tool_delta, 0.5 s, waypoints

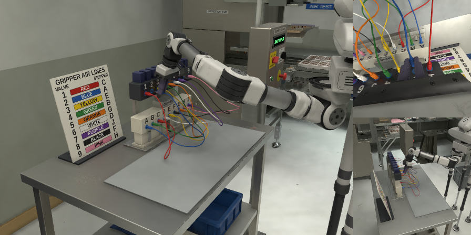R -62 393 1349, -28 94 19, -53 1 -85, 13. Base. Camera 652, 0 35 93, 100 0 0

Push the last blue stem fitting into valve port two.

R476500509500500500487 B500500500
